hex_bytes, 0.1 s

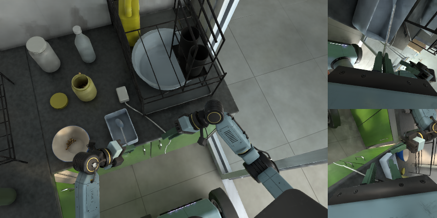R 71 933 213, -74 60 -30, -59 -80 -15, 36. L -74 983 173, 65 67 36, 46 -72 51, 5. Camera 1824, 6 94 33, 100 -6 0

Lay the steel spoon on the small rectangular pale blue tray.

800800800800800800ACE800800800800800800FFF
